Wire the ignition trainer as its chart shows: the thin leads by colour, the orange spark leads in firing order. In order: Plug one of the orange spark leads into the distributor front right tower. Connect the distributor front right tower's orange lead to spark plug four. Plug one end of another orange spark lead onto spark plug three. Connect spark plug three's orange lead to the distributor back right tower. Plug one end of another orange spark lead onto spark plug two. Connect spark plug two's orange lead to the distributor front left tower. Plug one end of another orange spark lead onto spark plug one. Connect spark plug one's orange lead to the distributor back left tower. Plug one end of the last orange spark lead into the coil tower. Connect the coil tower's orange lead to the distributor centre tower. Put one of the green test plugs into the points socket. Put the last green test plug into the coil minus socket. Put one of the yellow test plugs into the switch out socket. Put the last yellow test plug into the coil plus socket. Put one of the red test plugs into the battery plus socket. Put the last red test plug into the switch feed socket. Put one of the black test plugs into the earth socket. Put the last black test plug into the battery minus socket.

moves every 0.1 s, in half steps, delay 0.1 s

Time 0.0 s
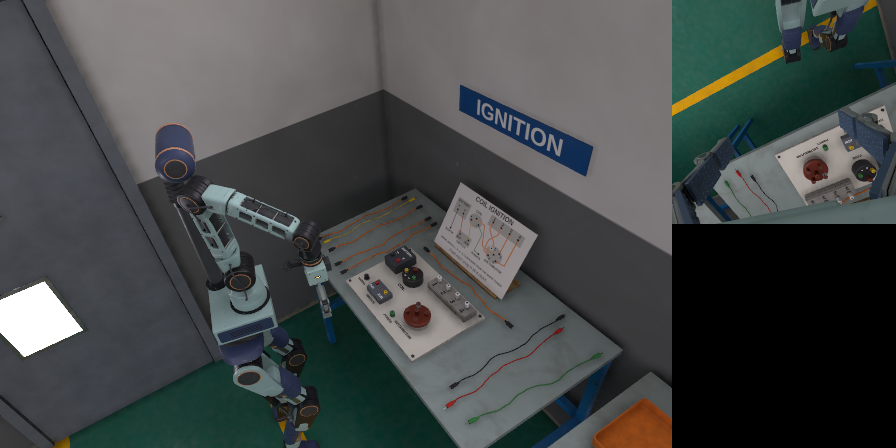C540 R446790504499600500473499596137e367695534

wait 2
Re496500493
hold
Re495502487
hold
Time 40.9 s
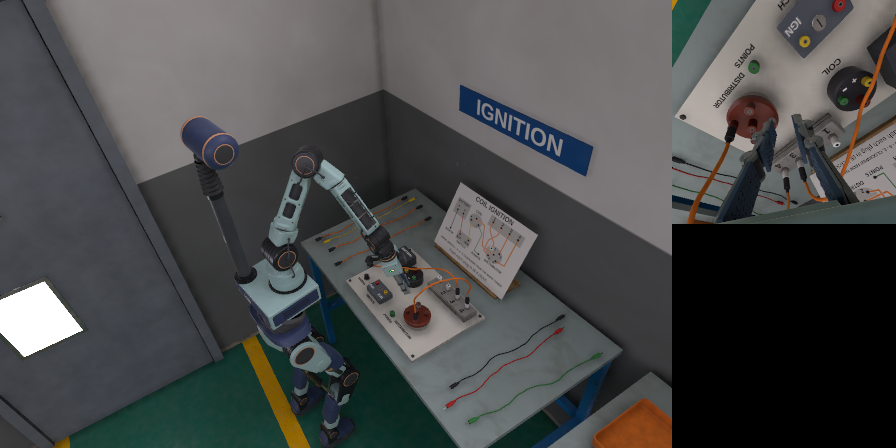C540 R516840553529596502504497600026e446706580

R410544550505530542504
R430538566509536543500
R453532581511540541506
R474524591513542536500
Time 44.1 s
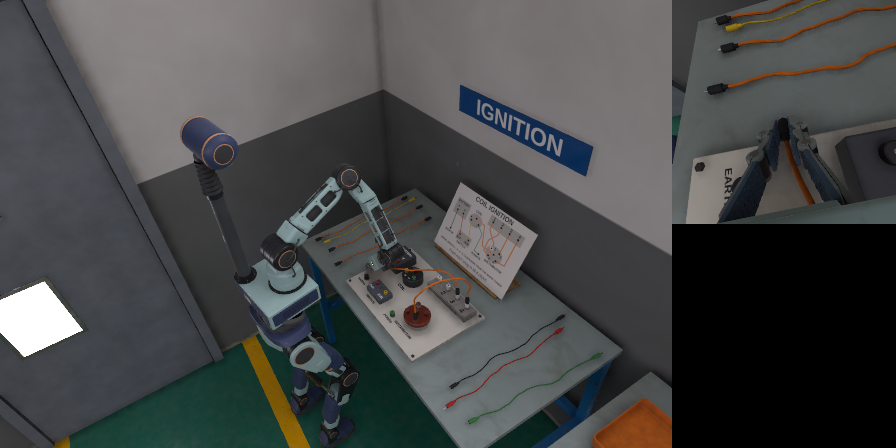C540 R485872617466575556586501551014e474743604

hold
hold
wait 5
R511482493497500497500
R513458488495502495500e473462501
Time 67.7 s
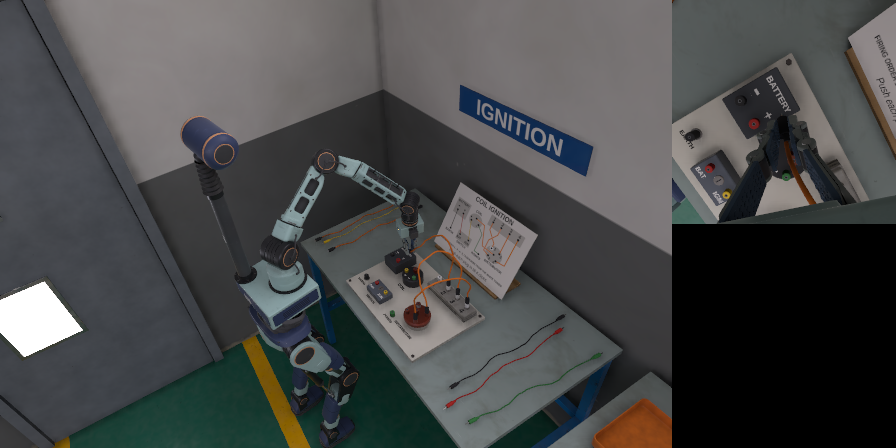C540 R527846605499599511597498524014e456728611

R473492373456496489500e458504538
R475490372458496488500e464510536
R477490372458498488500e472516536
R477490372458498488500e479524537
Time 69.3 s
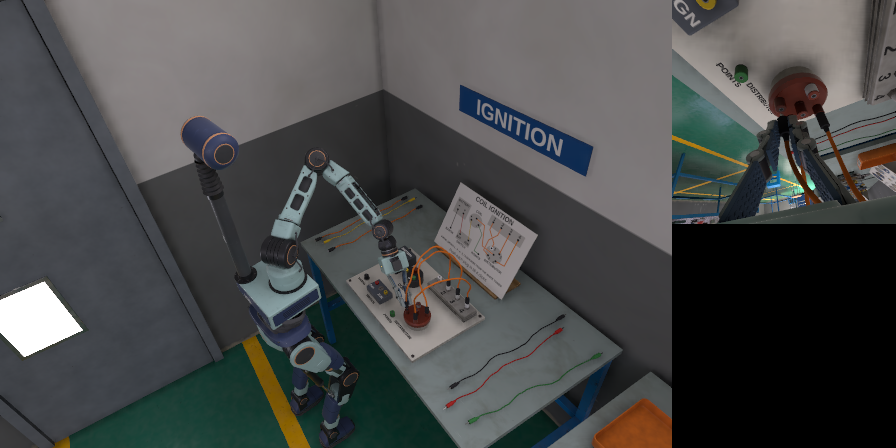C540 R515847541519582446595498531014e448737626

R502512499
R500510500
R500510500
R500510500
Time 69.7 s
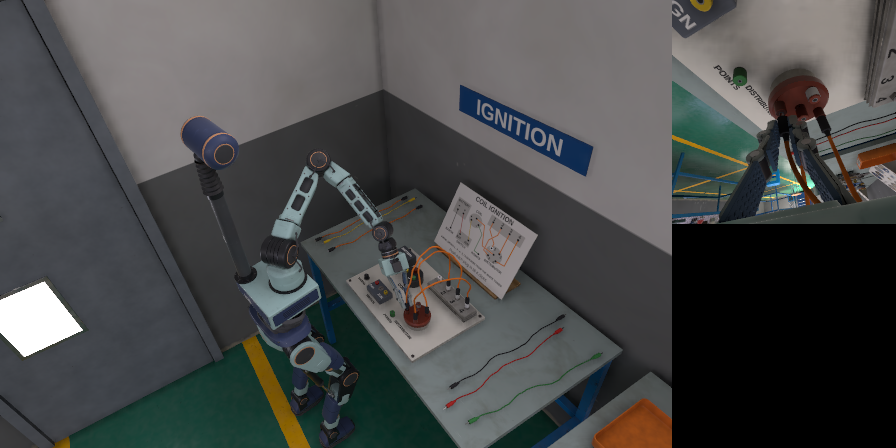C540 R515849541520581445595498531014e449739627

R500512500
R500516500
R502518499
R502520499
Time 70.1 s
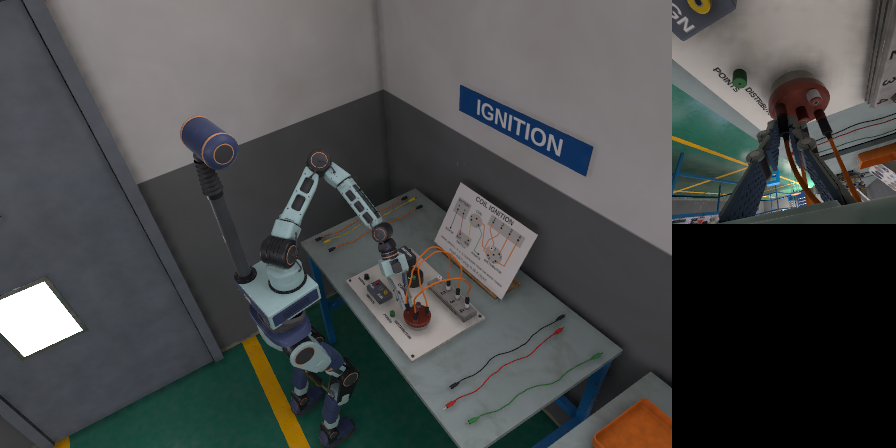C540 R515850541520581444595498531014e449740627

R502522499
R502522499
R502526499
R502502499502500501500
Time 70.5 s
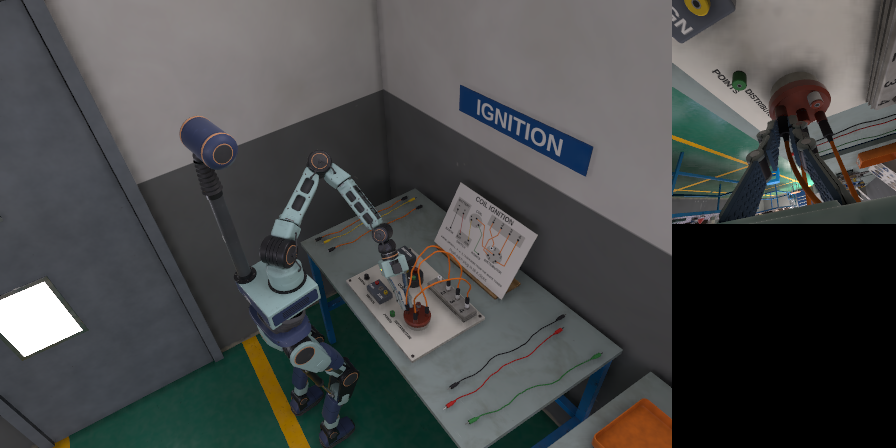C540 R515851541520580444595498531014e450742628

hold
hold
hold
hold
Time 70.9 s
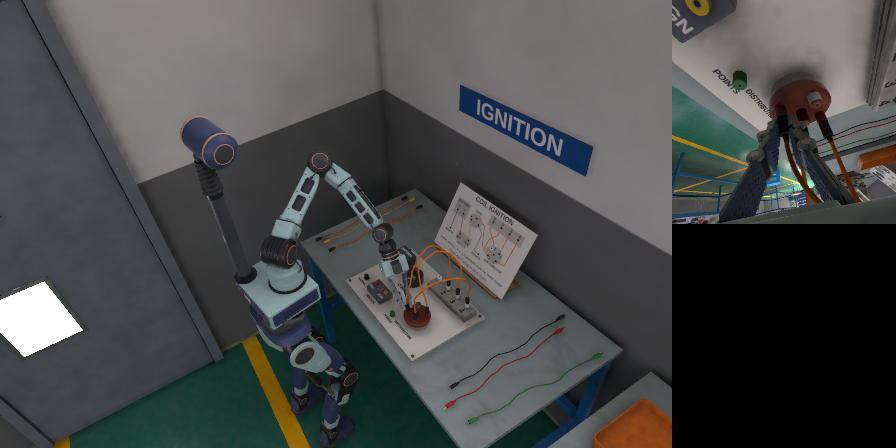C540 R515851541520581444595498531014e450741627

hold
R502500499
hold
hold
R500498500
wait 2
R502498499500500500512
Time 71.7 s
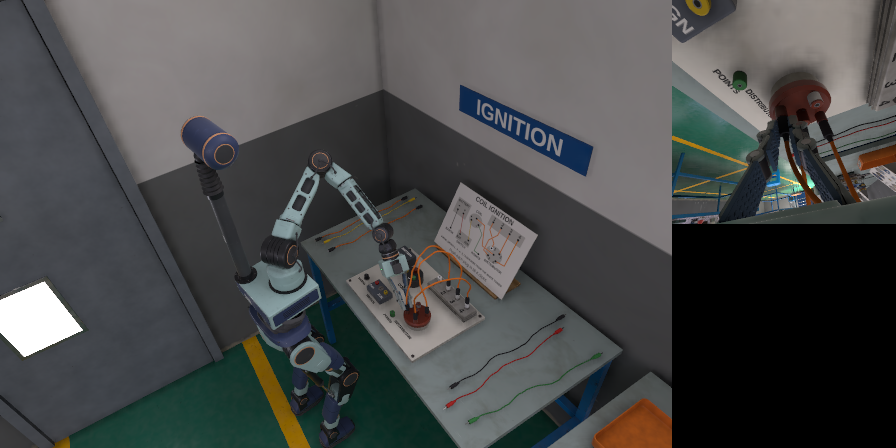C540 R515851541520581445595498531014e450741627

hold
hold
R498500501
hold
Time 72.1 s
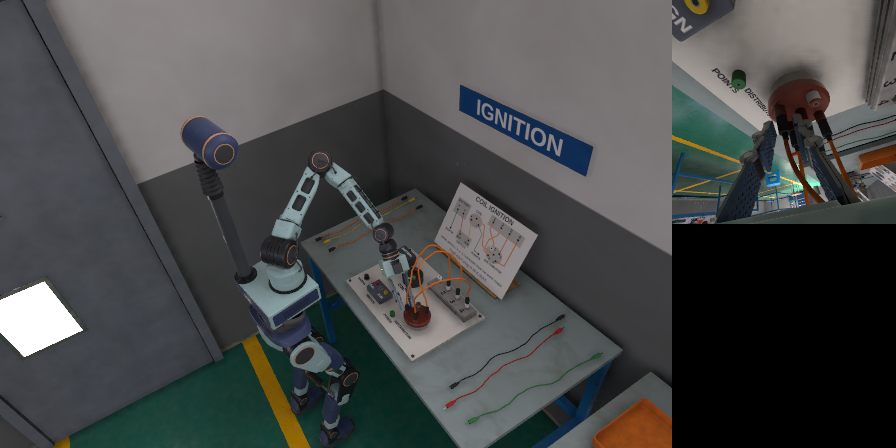C540 R515851541520581444595498531026e450741627

hold
hold
R492490519504496501500
R484480541509490504500
R475484562519480508500
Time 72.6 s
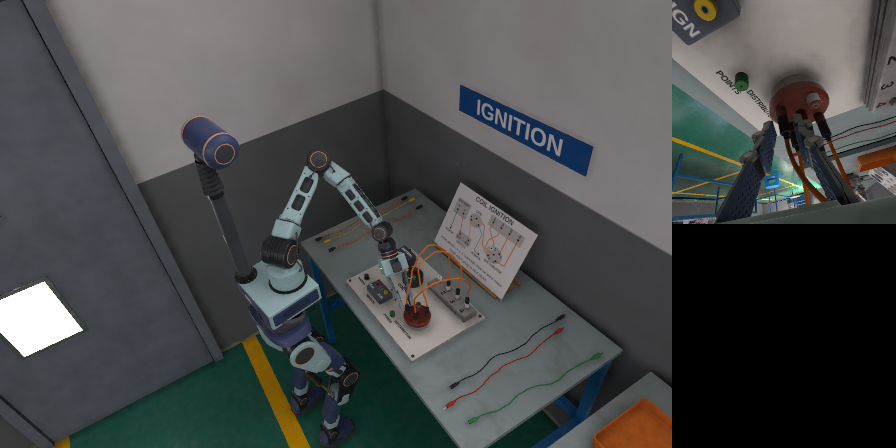C540 R514849544520582447594498533026e448739626

R468502576526472512500
R464516584534464518500
R461522589535460522500
R460520593535458524500
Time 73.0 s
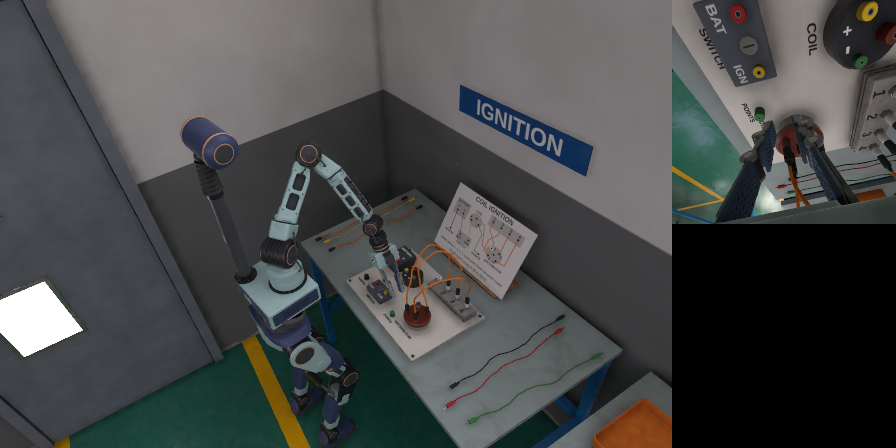C540 R507851561520593469585499553026e443721614

R455516597534458526503
R451508598530458529500
R446502603529456534500
R444498601526458535500
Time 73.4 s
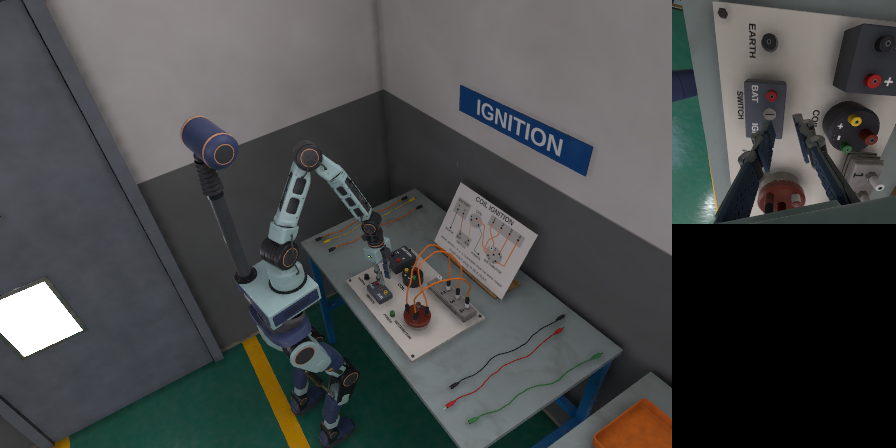C540 R498854579508599493567499574029e445710596

R442496602522458536500
R438496603520458536500
R437498601516458537503
R437502599513458540500e531540541
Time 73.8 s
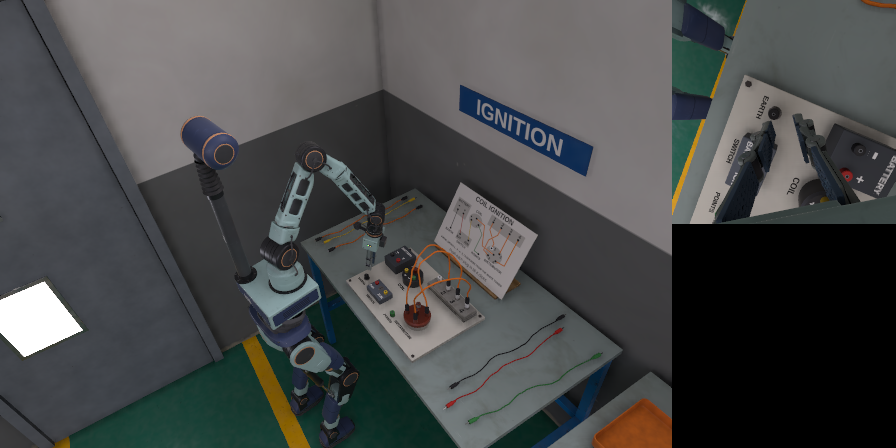C540 R483853604479597508537500593029e448711594

R438508597511458541504e534552553
R436512595507456542500
R435516591504458540500
R434516589502458539500
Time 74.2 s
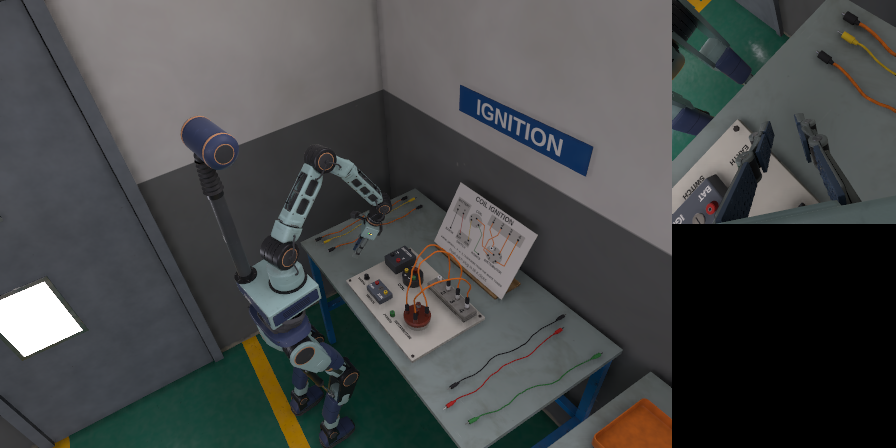C540 R470854624449586501505501600033e454721605

R432516588497456538500
R429514585495456536500
R426512579493458535500
R433516567491464529500
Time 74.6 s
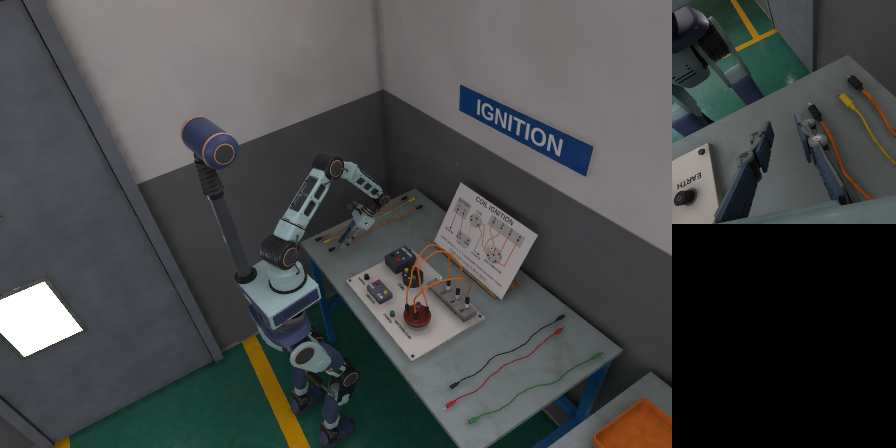C540 R455857643430568479472501596033e458740620

R446522553493472522500
R463530534495480514500
R480532518498490507500
R489522507
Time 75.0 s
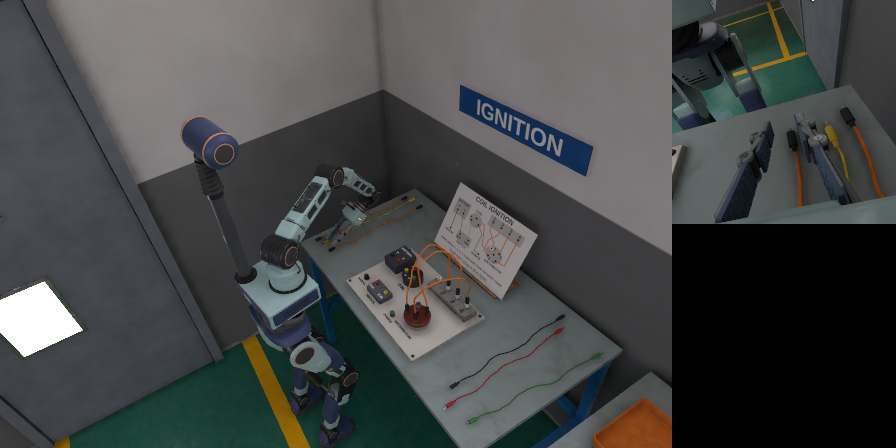C540 R445862653427556461453501588033e457759631

hold
hold
R502500499500500500500
hold
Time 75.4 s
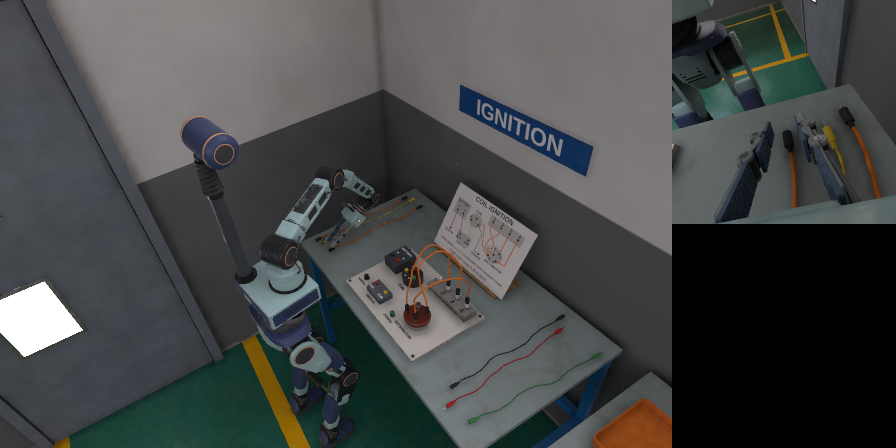C540 R444864654427556461453500588033e456762632

hold
R500510500
R502520499502502499500
R502530499
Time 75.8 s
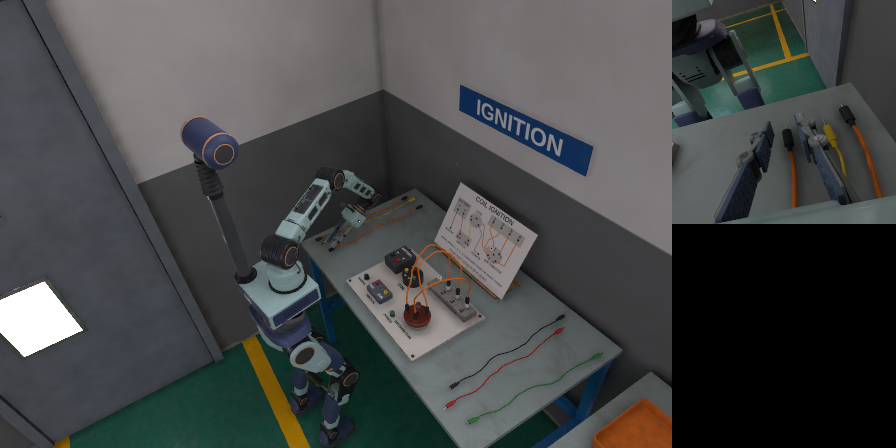C540 R444865654427556460452500588033e457763633

R501534498501502498500
R500532500499502498500
R500526500500502500466
R500514500
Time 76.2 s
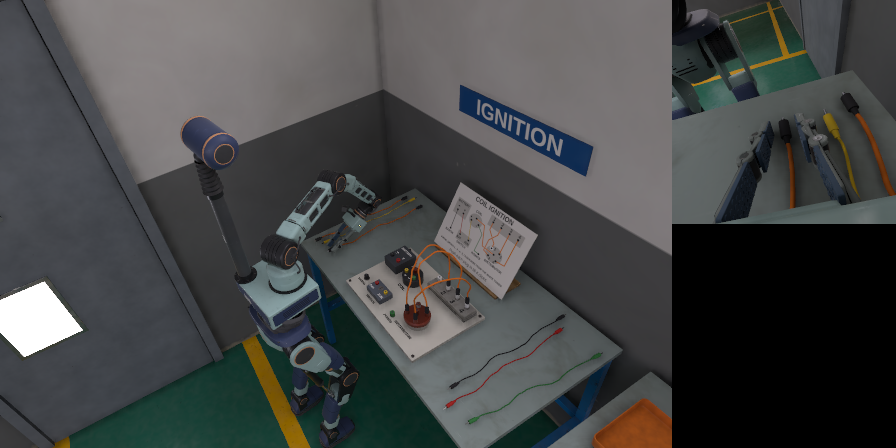C540 R444872653427556462454500589033e458767633

hold
hold
R500502500
hold
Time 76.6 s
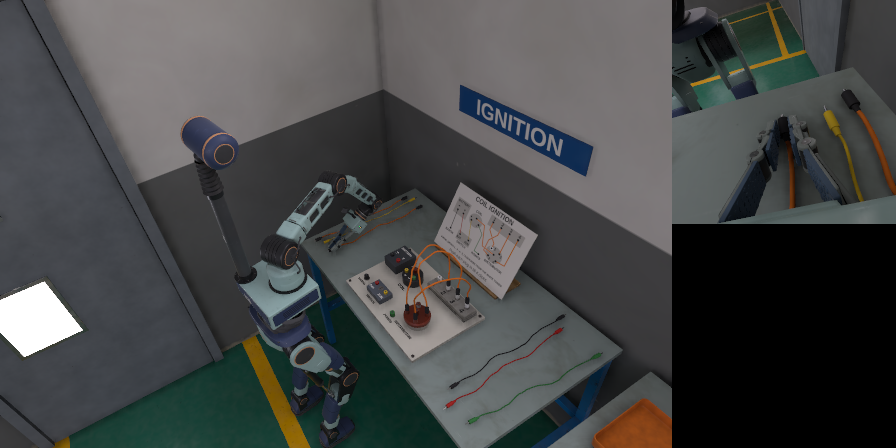C540 R444873653426556462454500589014e458769633

hold
hold
R504482493501502498500
R510462481502504493500
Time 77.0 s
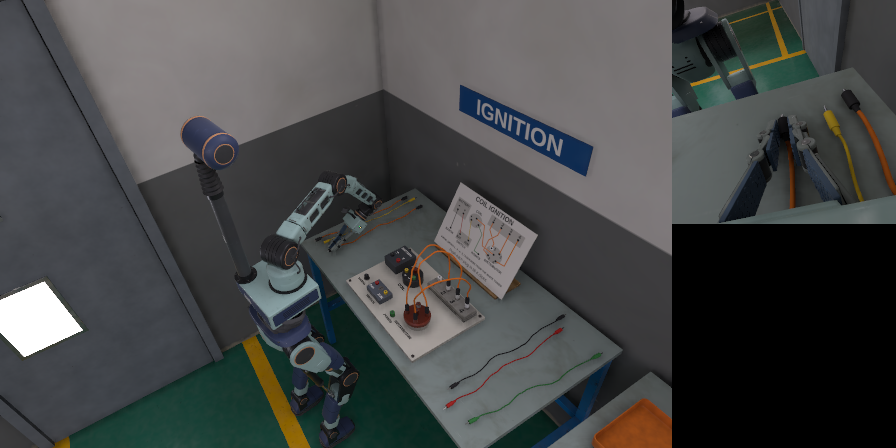C540 R444873653426556462454500589014e458769633

R521448461505510486500e493406475
R532446442508514481500e492390461
R542446423510518477500e489376443
R547446411511520470500
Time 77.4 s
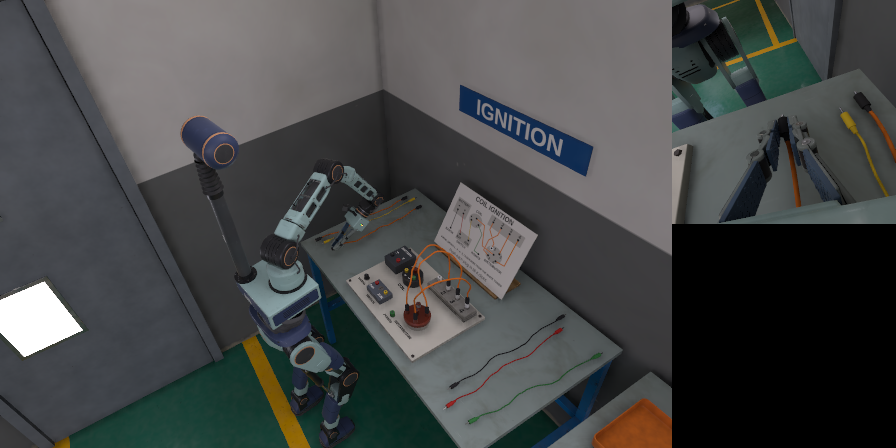C540 R450862643431566472462500593014e457750627

R551448404510522466500
R553452401509522463500
R557454400508520461500
R558454404505520457500
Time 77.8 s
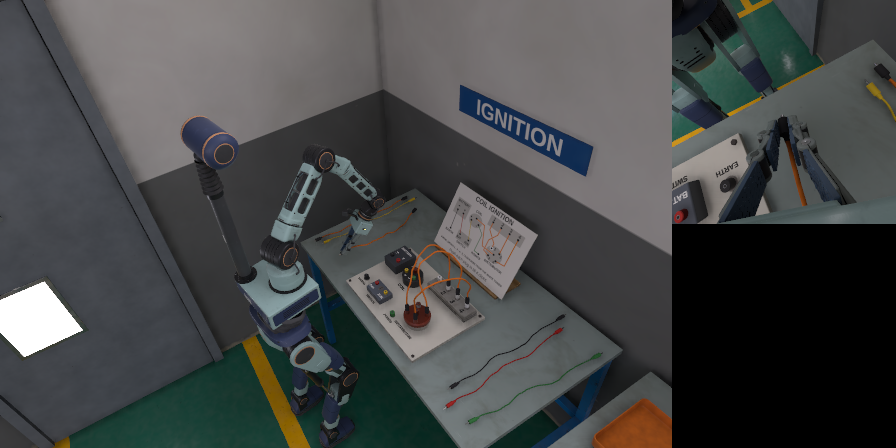C540 R459853626444582487477499597014e452724610

R564458405505522455500
R569460410503524456500
R580464417501524456500
R592468424499526457500
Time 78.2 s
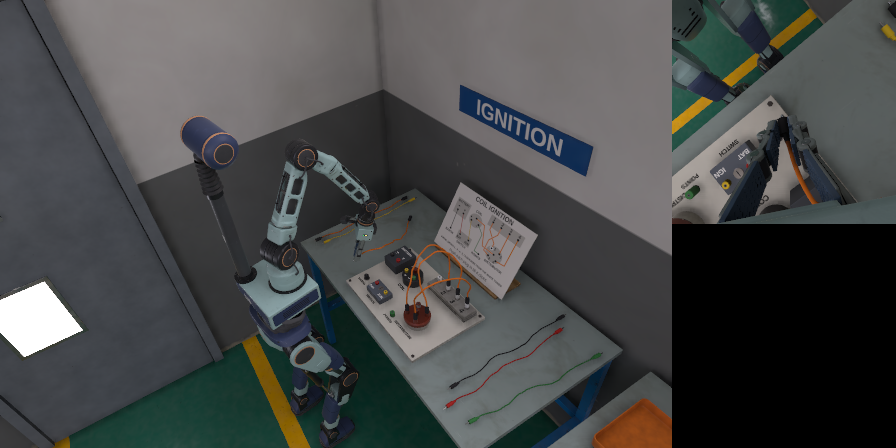C540 R475843603476597500496499600014e441706591

R605474433497524457500
R615480443495522458500
R622488454493518458500
R628494458493514458500
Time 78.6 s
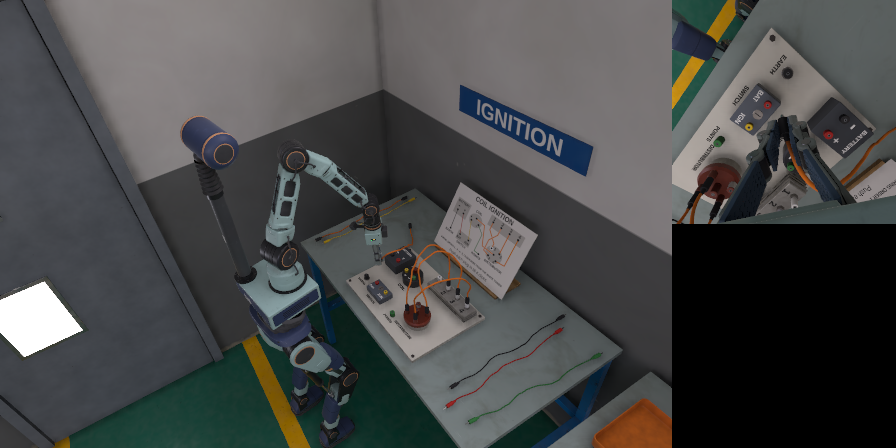C540 R494838591502600501511499599014e435701583

R627498463494508460500
R630502466494506460500
R631508470492506461500
R628514475492504463500
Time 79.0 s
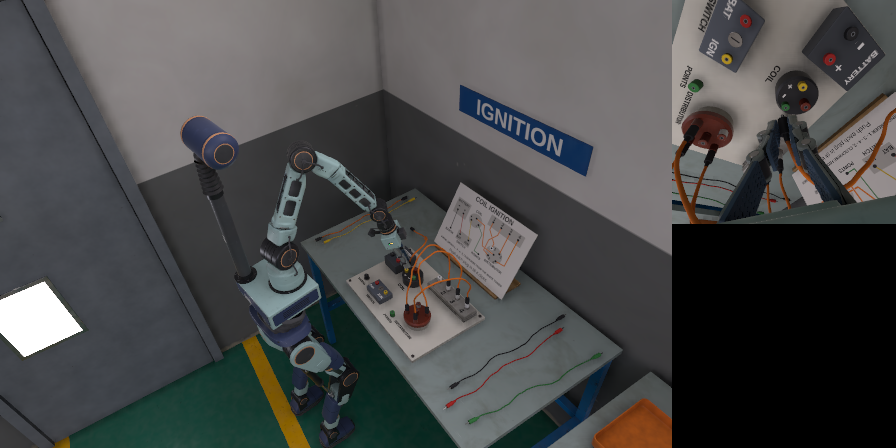C540 R521838582530595496518499598014e441704585

R610520479493502467500
R589524483495502472500
R562528490497500480500
R538530496499500488500
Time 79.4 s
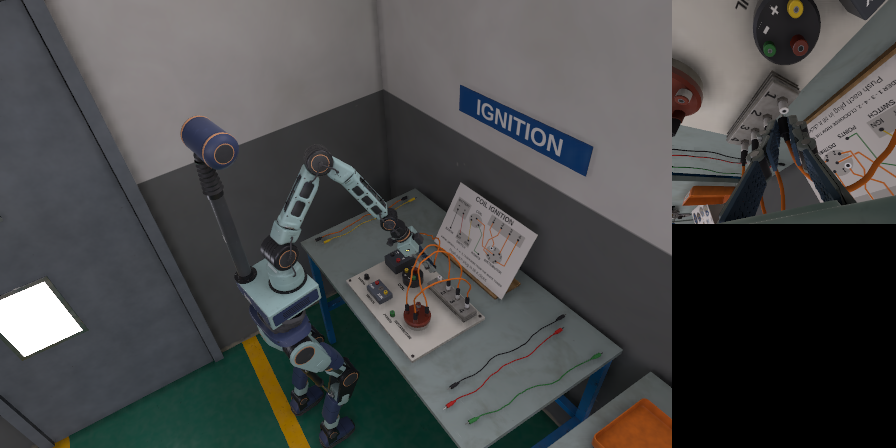C540 R545842576553584489521499598014e454712590

R521520501
R507508502
hold
hold
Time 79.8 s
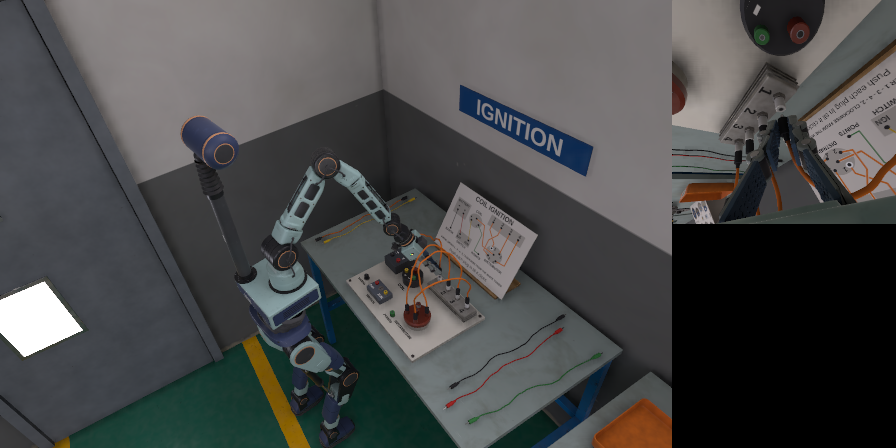C540 R549846576556582489521499598014e459716590

hold
R501504502
R500508500
R502510499501500498500
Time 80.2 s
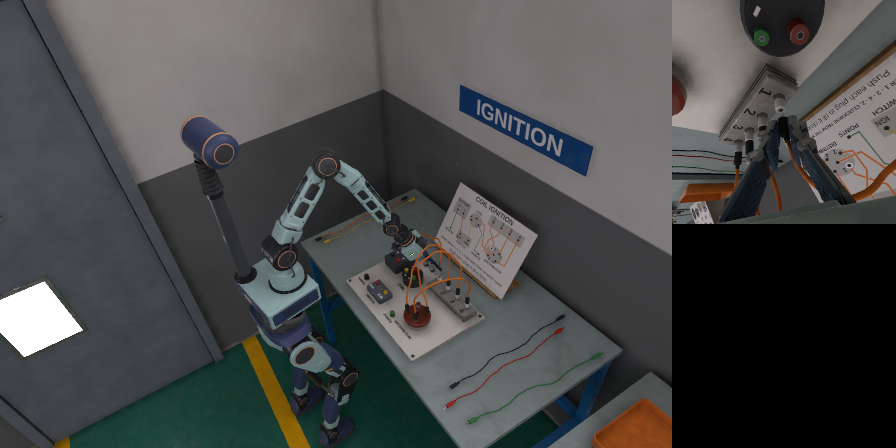C540 R549846576556582489520499598014e459716590

R502510499
R500510500
R499510502
R500512500
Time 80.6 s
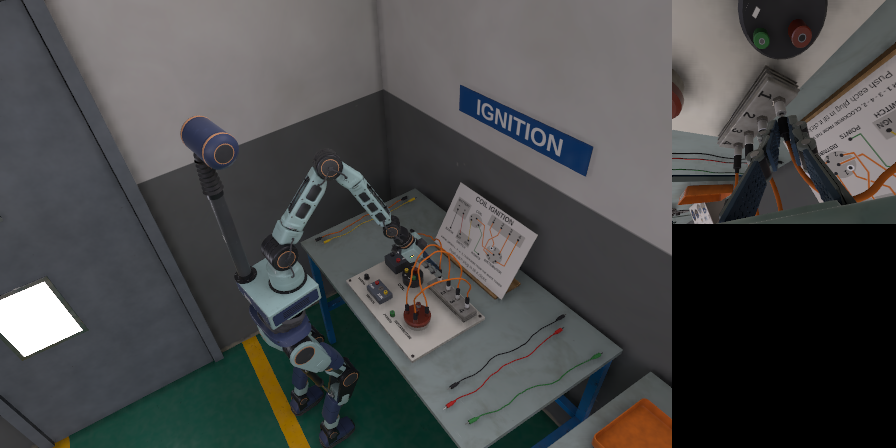C540 R549848576556582490520498598014e461717589

R500514500
R500514500
R500518500
R502520499
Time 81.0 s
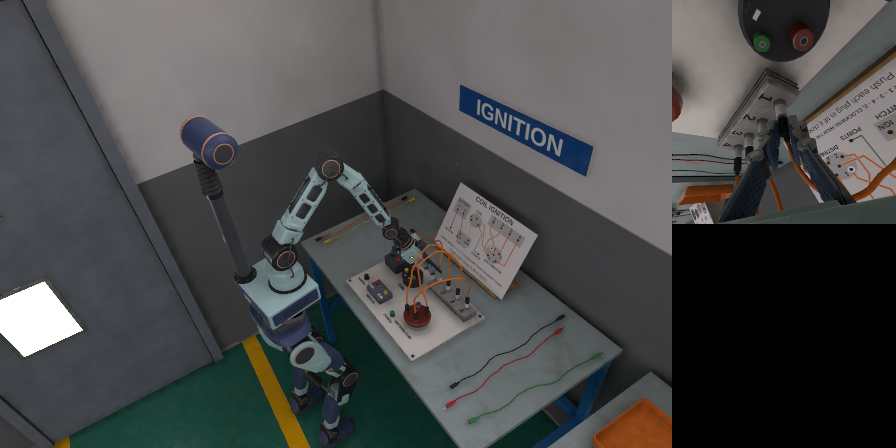C540 R549850576557581490520498598014e462718589

R502524501
R502526501
R502502499500500500500
hold
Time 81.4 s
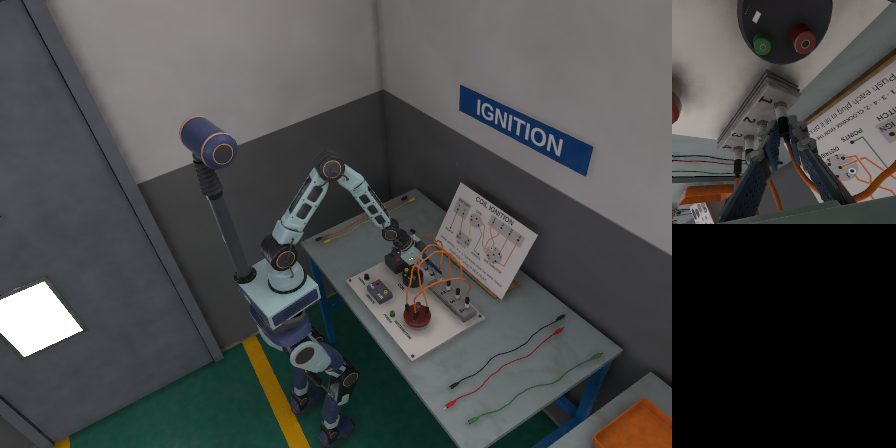C540 R549851576558581489521498598014e463719590

R502502499501500502500
hold
hold
hold
R500500500501498502500
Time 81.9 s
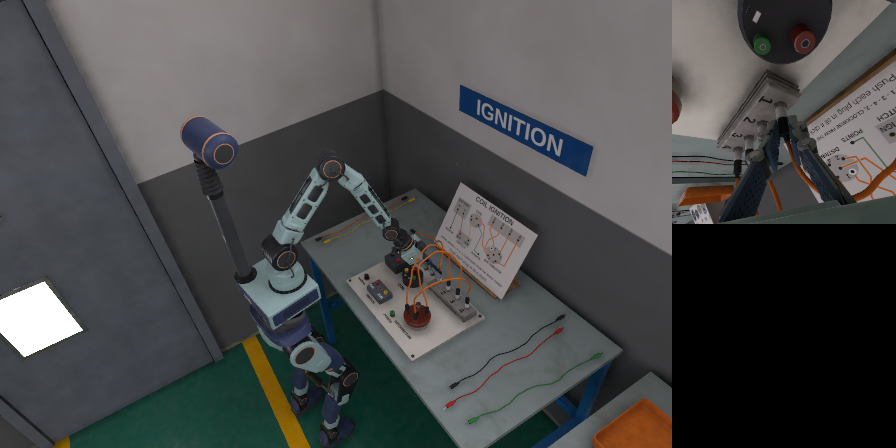C540 R549851576557581490521498598014e463719589

hold
hold
R501498502
hold
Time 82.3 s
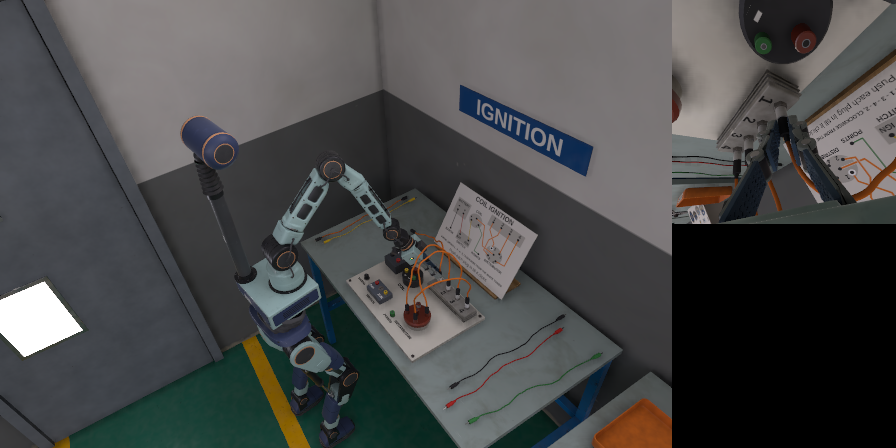C540 R549851576557582490520498598014e463719589

hold
R500498500500500500512
hold
R500498500
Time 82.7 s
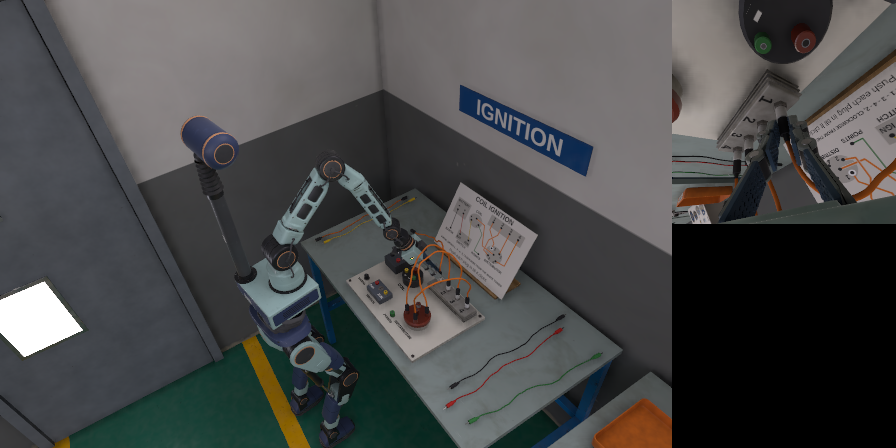C540 R549851576557582490520498598018e463719589

hold
R500500500
hold
hold
R484488510501502504500
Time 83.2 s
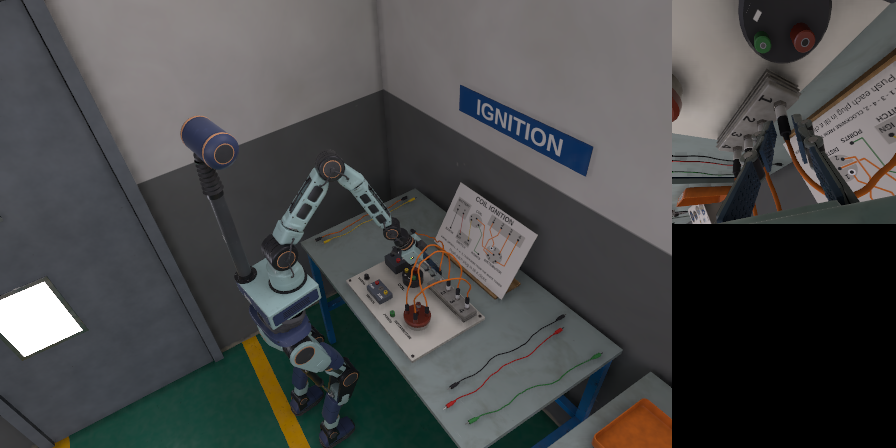C540 R549851576556582490520498598026e463719589

R467478525503506510500
R456484545505510519500
R452502562507514527500
R454514578509518535500
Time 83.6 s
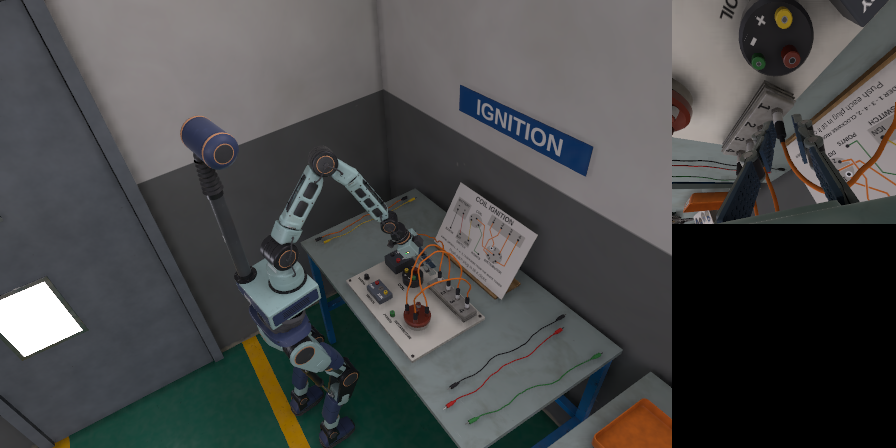C540 R543847581550586490524498597026e456716594

R457522590512522538500
R464524598515528542500
R470522601516532539504
R483514602517538535500
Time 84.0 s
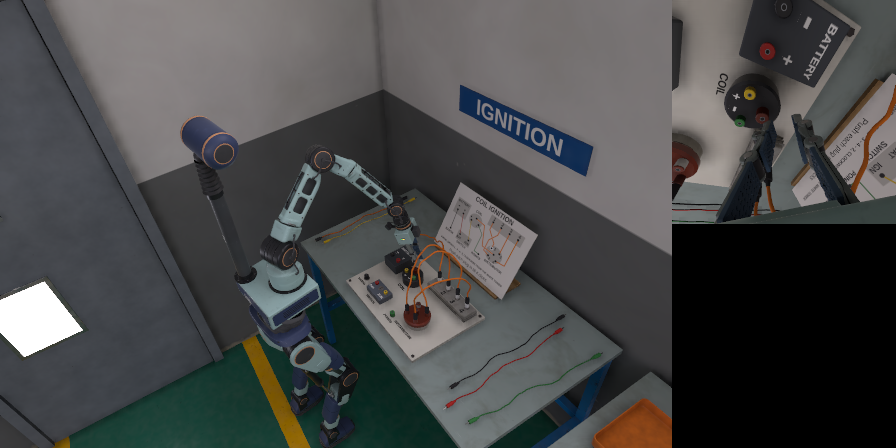C540 R534851600523597492541498591026e454722606

R493506607521542532503
R505504608522544529500
R509506607525544526500
R512512610530542527500
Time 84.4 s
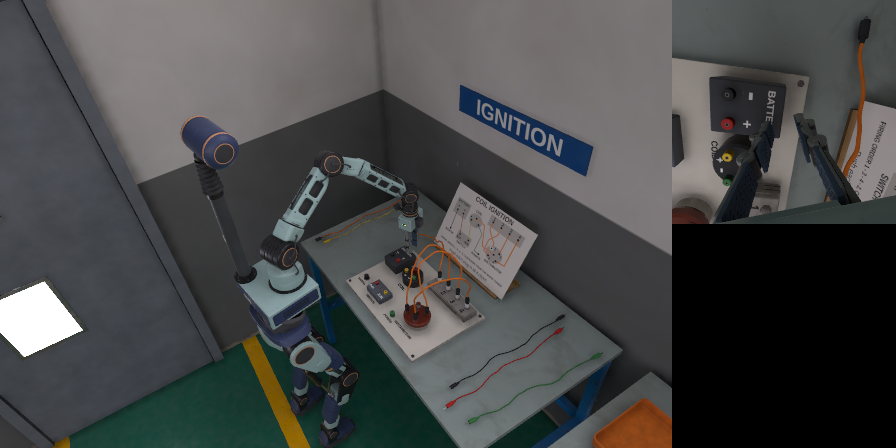C540 R532853623498600502566500575032e461733612

R514516610536540526500
R519516611539540523500
R521512610538540519500
R521512596533536514500
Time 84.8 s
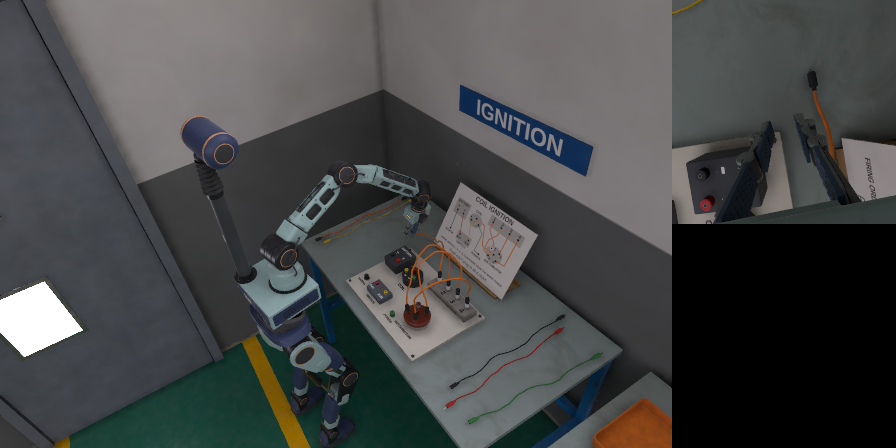C540 R534856644484596524584501555032e472745610

R521516579530532511500
R517526549520522505500
R511532528513512501500
R507522511506506498500
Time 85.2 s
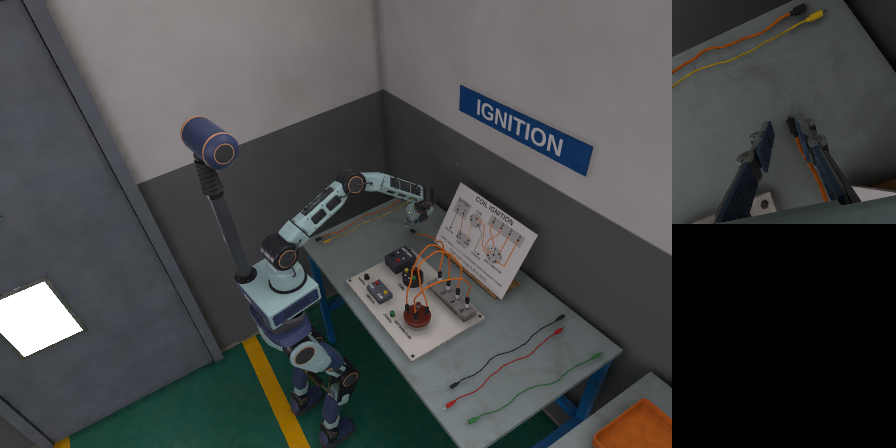C540 R537860664483586548595501532032e478753608

hold
hold
hold
R502506499502496501500
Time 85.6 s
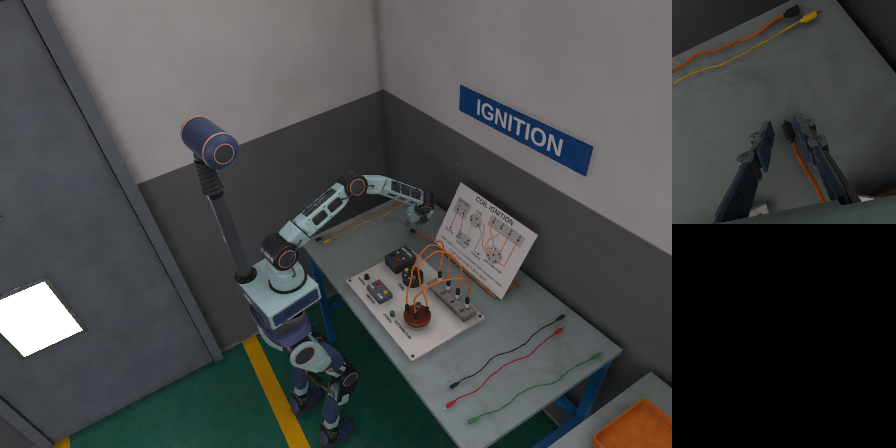C540 R538862666484585551596500529032e479755608

R503512497504490501500
R505520497504484501500
R504526499507482502500
R504532499505484503500
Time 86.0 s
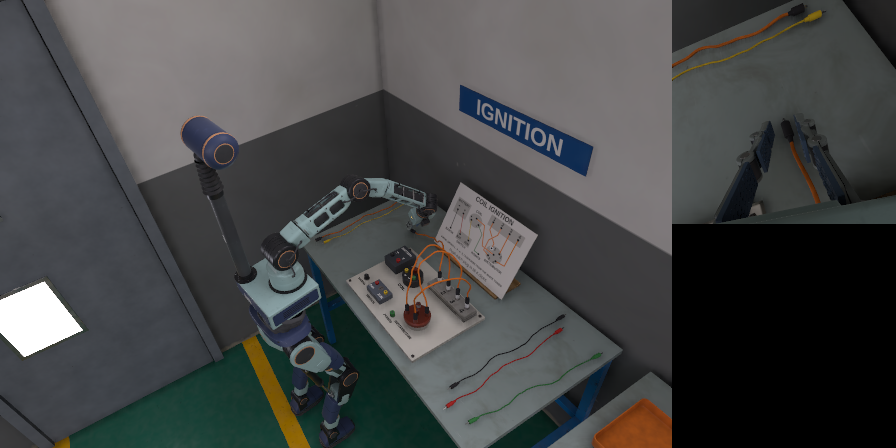C540 R539865665480583552593500536032e481759606

R503536497504488501500
R502532501
R500526500502500499467
R500514500500500500500
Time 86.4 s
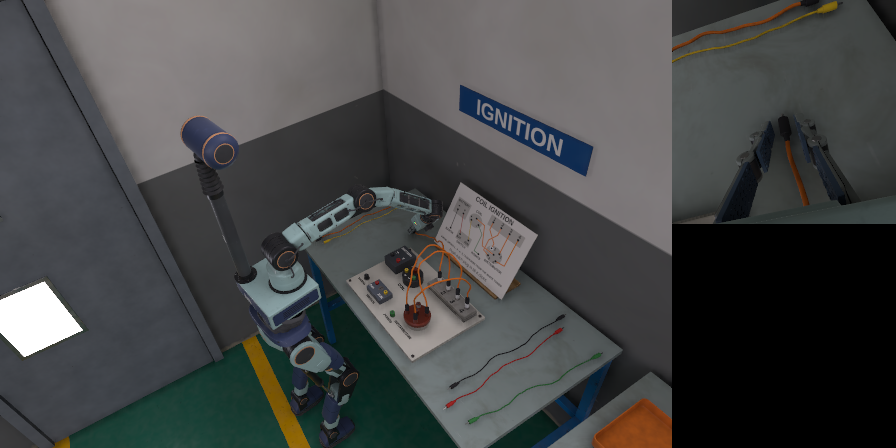C540 R539872665474581552590500544032e485770604

hold
hold
hold
hold
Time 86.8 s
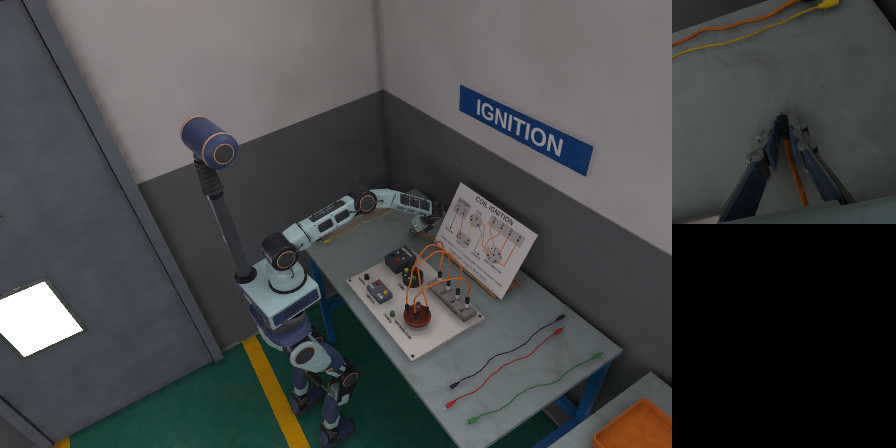C540 R539873665474581552590500544014e485771604

hold
hold
R500482494497500497500
R499460480493500496500
